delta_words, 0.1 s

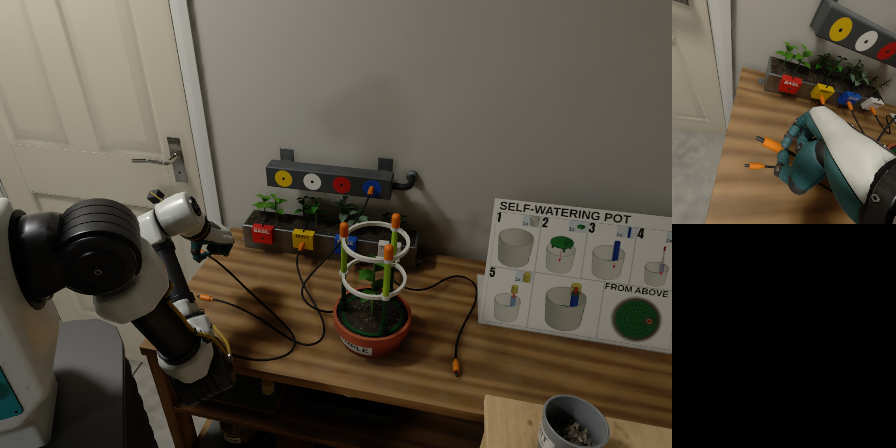R -311 689 921, -24 97 8, 58 7 81, 0, tips 17 36 106, 19 52 108, 7 45 63, -10 43 56, -22 42 51. Base. Camera 823, 0 54 84, 100 0 0

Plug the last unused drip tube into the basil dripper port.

R right 17 up 4 away 27 tipnear 2 cw 14 tipleft 1t501513493i503489493m500500500r500500500l500500500 B500500500
